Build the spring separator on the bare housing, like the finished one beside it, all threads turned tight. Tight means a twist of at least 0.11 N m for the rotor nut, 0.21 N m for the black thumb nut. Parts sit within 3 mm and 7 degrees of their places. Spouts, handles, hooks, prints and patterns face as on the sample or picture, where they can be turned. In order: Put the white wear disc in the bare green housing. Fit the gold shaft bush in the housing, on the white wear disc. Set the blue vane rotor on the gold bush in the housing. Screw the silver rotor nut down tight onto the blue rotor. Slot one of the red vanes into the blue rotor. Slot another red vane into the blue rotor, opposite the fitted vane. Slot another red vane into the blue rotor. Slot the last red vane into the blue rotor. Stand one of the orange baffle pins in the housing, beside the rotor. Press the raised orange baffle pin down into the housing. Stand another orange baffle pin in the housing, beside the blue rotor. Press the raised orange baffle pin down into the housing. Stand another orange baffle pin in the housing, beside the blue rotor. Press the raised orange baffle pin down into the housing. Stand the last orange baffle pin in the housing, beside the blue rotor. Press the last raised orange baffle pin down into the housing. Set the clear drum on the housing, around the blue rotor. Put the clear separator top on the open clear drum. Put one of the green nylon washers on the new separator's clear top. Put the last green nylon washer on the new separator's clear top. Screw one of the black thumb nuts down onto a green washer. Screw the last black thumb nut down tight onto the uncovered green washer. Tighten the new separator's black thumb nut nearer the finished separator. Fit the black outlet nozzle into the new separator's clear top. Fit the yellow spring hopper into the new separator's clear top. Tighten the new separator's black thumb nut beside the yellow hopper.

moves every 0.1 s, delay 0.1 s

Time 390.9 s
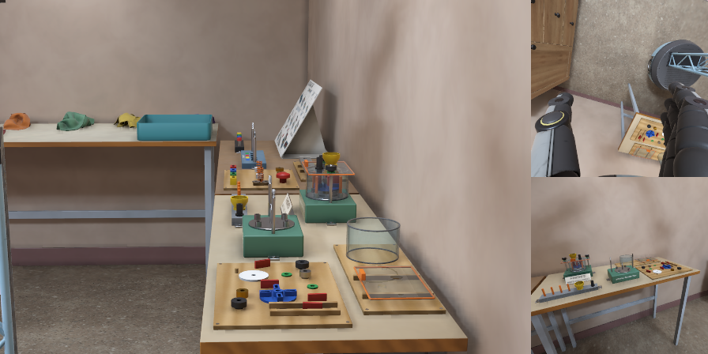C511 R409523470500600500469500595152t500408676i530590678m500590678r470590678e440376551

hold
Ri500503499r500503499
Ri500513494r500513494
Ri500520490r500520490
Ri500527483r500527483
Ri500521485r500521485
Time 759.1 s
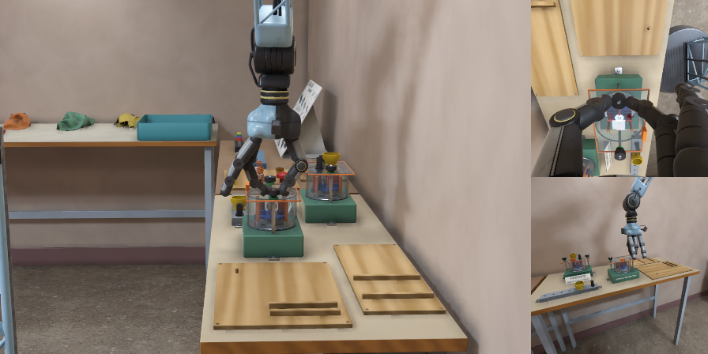C511 R506583642500600500402500521021t500476676i530599675m500520677r470600674e489418579

R499500500500509500500
hold
hold
R499499500500498500500t500508498m500490497
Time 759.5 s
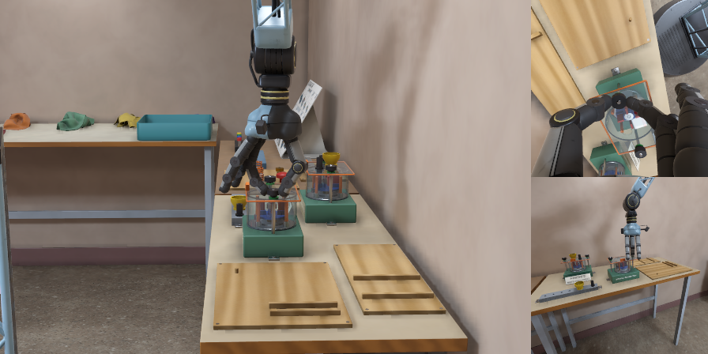C511 R506583642499600500407500536021t500476676i530599675m500520677r470600674e488419577

R500498500500496500500t500502499m500497499
R500498500500493500500t500499500m500501500e500499501
R500498500500487500500
R500498499500477500500
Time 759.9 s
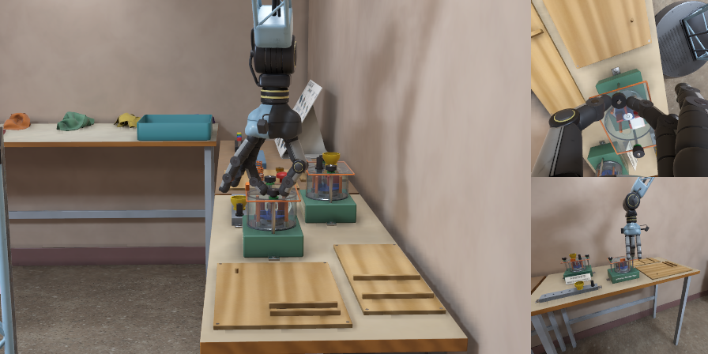C511 R506582642499600500405499530024t500474676i530599675m500522678r470600674e488418578

R500498500500466500500t500500499m500501500
R500499500501458500500t500497500m500503500
R500499499501454500500t500495500i500509494m500506500r500509495
R500499498500453500500i500515491r500514491
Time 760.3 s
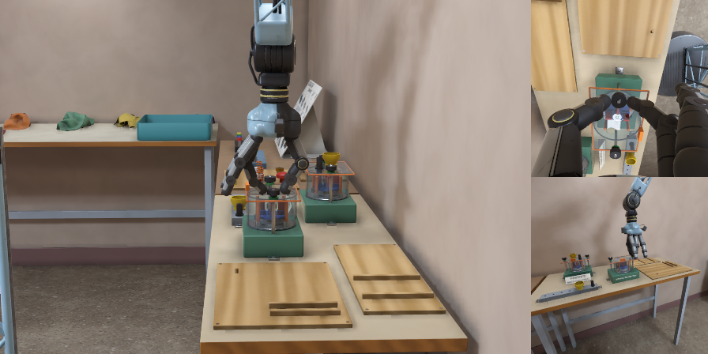C511 R506582641500600500402500480028t500472676i530600675m500524678r470601674e492411587

R500499500500453500500i500519487r500516488e511483528
R500499500500452501500t500499500i500514490r500513490
R500499499500451501500i500505495r500511491
R501500500500450500500i500505496
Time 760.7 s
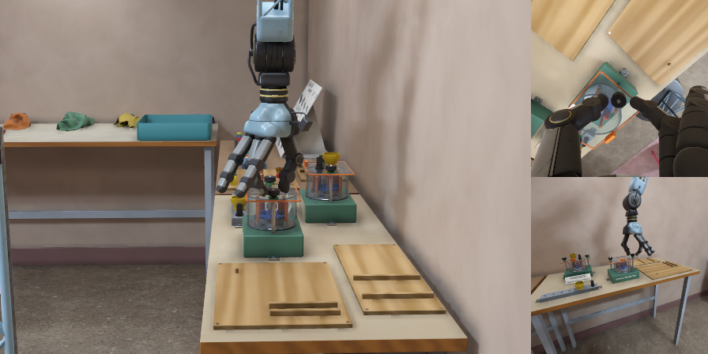C511 R506582641500600500438500422036t500469676i530618663m500528678r470619662e497404601

R501500500500448500500i500506495r500504497
R500500500500446500500
R501499500500446500500r500501499
R500499500500446501500i500501499
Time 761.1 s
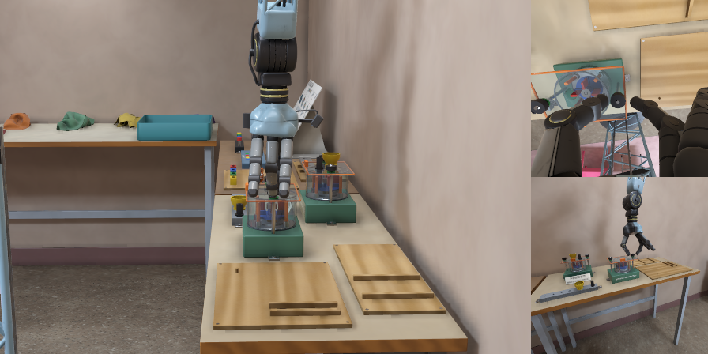C511 R507582641501600500509500400036t500469676i530624658m500528678r470625657e502399618

R500499500499446501500
R501500500499445500500
R500500500500445500500
R500500500500446500500i500502498
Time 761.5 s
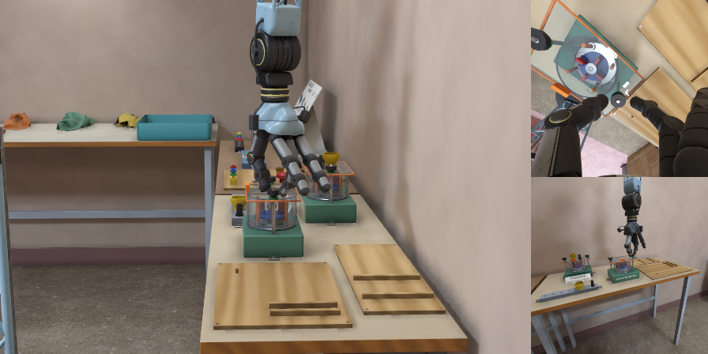C511 R507582641501600500578499437036t500469676i530623658m500528678r470625657e504396632

R500500501500446500500
R500500502500446500500
R500500500500446501500
R499500500500446501500
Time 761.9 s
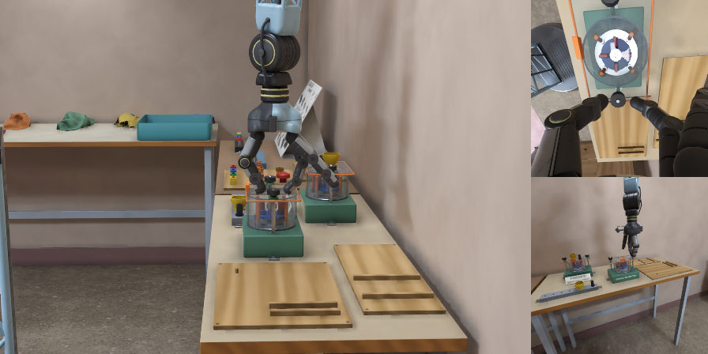C511 R507582641501600500599499512036t500469676i530623659m500528678r470625657e504396638

R500501501500446500500
R500501501500446500500
R499501501500446500500
R499501500500449500500
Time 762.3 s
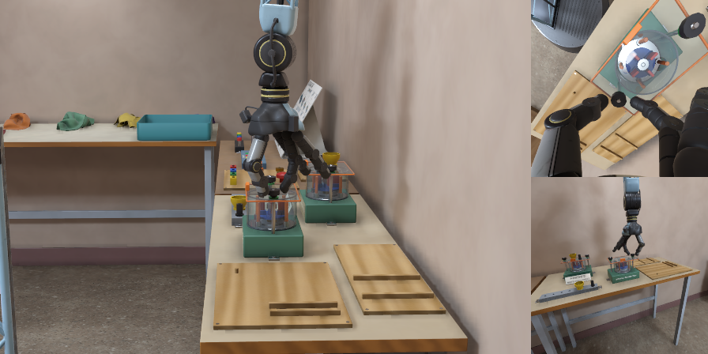C511 R507582642500600500561500579036t500469676i530623659m500529678r470625657e504396642

R499501500500460500500
R500501500500473500500
R500501500500486500500
R500500500
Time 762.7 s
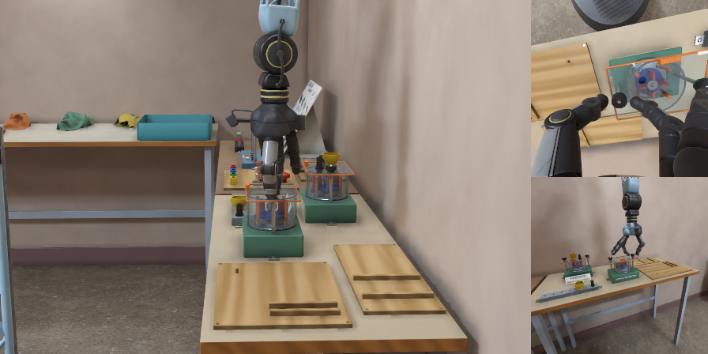C511 R506583642500600500513500599036t500469676i530623659m500528678r470625657e505397644

hold
hold
Rt500503500i500502498m500498500
R500500500500501500500t500505500m500496500
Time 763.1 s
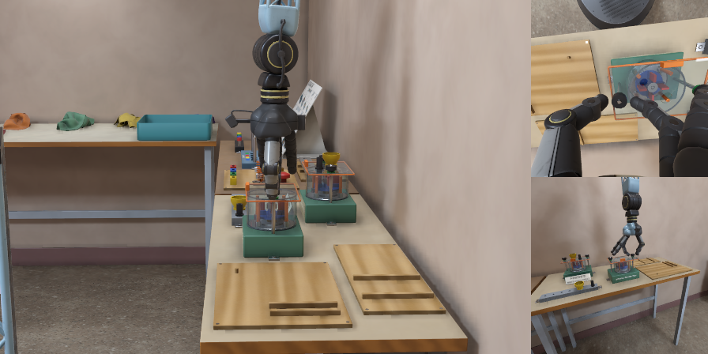C511 R506582642500600500512500599036t500469676i530623659m500528678r470625657e505397644

Rt500505500m500496500
R500501500500502500500t500505500m500496500
R500501501500502500500t500505500m500496500
R500501501500504500500t500501500m500496500
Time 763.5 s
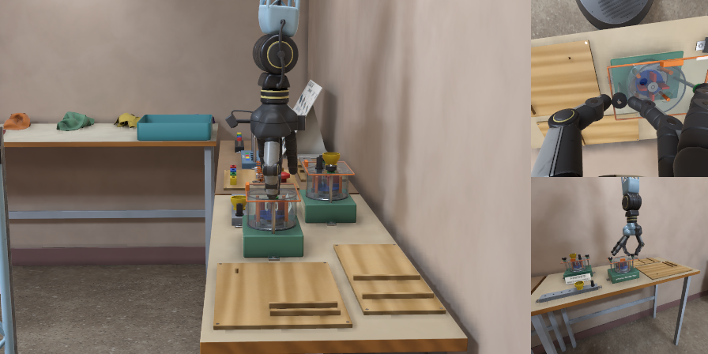C511 R506583642500600500514500599026t500474676i530622660m500524678r470625657e505397644

R500500500500509500500t500504499i500502498m500495499r500499501
R500500500500515500500t500508497i500498501m500490496r500493506
R500500500500527500500t500512496i500494505m500485494
R500500500500538500500i500493506r500492506
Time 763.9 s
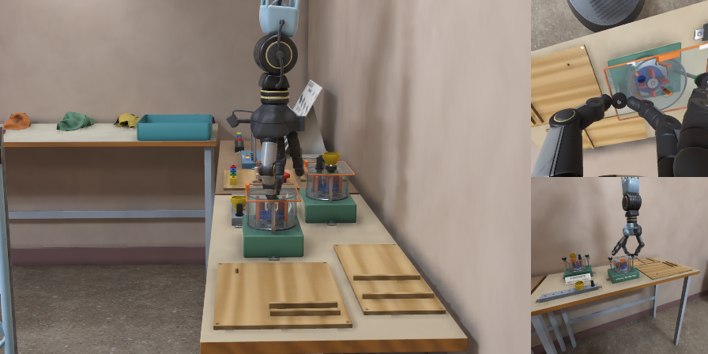C511 R506583642500600500536500593022t500476676i530617664m500521677r470620661e505397643

R501500500500548500500t500512496i500494504m500485495r500492506
R501500500500553499500i500495503r500492506
R501499499500555499500i500495503r500492505e499500488
R501499499500556500500i500493505r500492505
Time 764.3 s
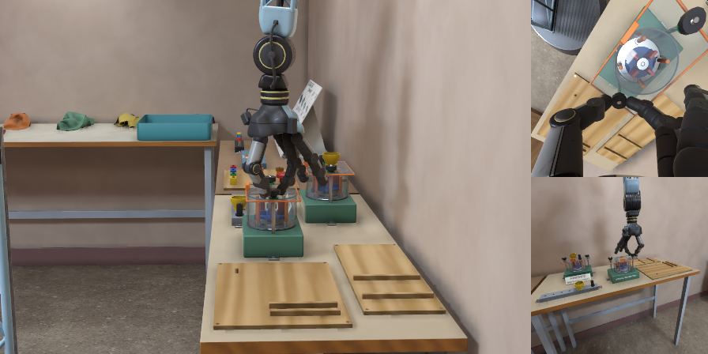C511 R506583641500600500590500545021t500476676i530609669m500520677r470610668e504397639

R501500499500556500500i500492505r500492505e499500487
R501500499500556500500i500496502r500492505
R501499499500556500500i500501499m500486495r500492504
R501499499500555500500i500499500e498501481
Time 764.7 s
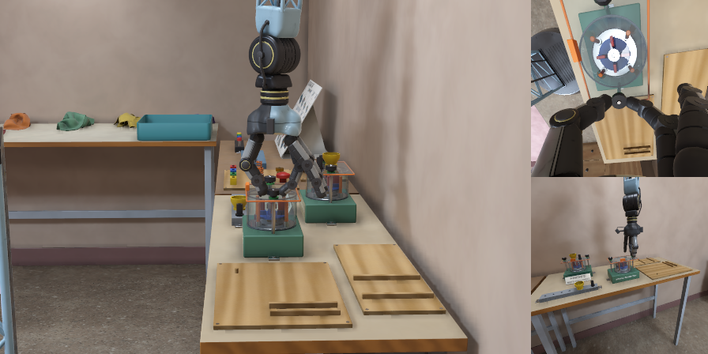C511 R506583641500600500594500465021t500476676i530603673m500520677r470600674e504398634

R501500499500555499500i500496502r500496502
R501500499499556499500r500496501
R501499499500556500500i500496502r500497501
R501500499500556500500
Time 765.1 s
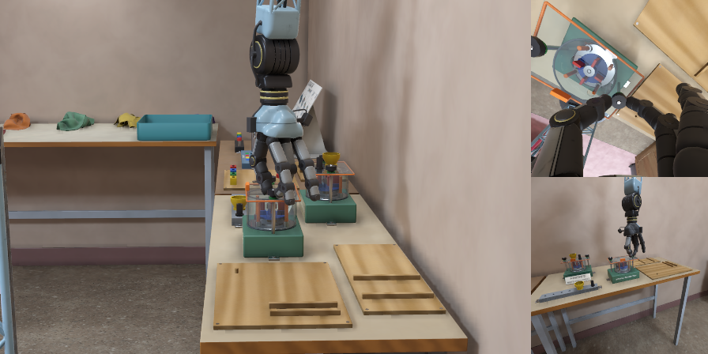C511 R506583641500600500539500408021t500476676i530600674m500520677r470594676e503399624

R500500499500556499500
R500499499500555499500i500497501
R500500499500553499500
R500500499500552500500
